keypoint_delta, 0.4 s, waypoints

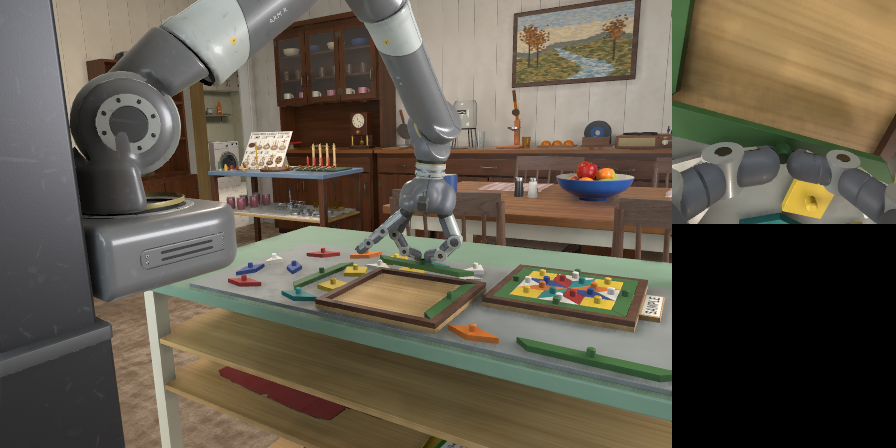R 170 288 1042, -8 99 6, -94 -10 33, 4, tips 0 -15 158, 30 126 156, 0 12 160, -30 126 156. Base. Camera 357, -1 19 98, 100 4 0

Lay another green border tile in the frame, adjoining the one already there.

R500508499496500504504501501t500504498i500500500m500493496r500500500 B500500500
